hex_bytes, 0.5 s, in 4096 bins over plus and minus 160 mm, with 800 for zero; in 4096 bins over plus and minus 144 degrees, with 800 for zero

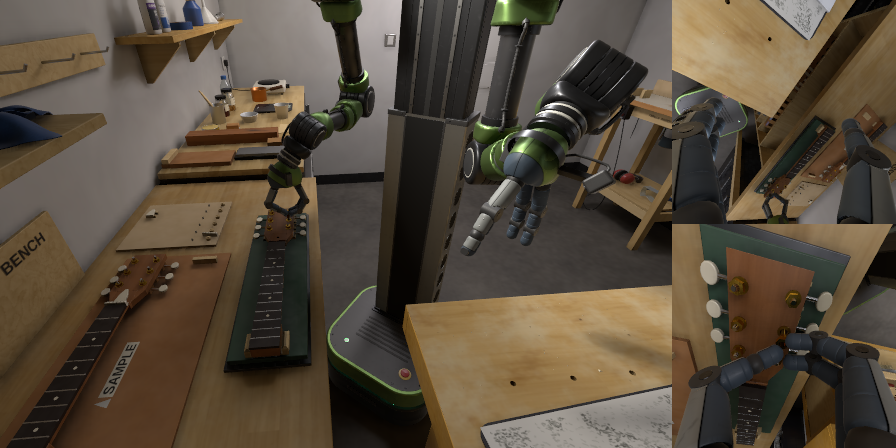R -141 489 778, 1 99 -12, 92 4 39, 0, tips 0 -10 130, 12 10 131, -12 6 130. L 226 283 378, -24 96 -17, -78 -29 -56, 126, tips 0 75 145, 12 -74 147, -12 -74 147. Base. Camera 557, -1 56 83, 100 2 0

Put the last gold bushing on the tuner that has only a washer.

81280986F800800800FEC800800800800800800800800800800800800800800800000800800800800800800800800800800800800
